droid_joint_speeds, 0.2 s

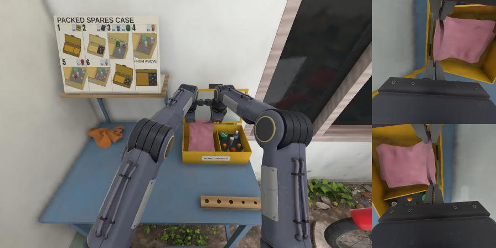R joints -13 51 -8 57 -13 54 -79, 693 -137 160, 35 9 -93, 94 0 35, 3. L joints -34 66 -31 42 8 61 -73, 694 -27 162, 36 -8 -93, -93 0 -36, 5. Torso joints 475. Base. Head 0 41. Camera 58 -1 697, 75 0 -66, 0 -100 0

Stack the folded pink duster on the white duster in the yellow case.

[0.06, 0.17, 0.02, -0.18, 0.01, -0.05, -0.04, 0.95, 0.10, 0.17, 0.02, -0.21, 0.00, -0.04, 0.00, 0.96, 0.000, 0.000, 0.000, 0.00, 0.00, 0.00]
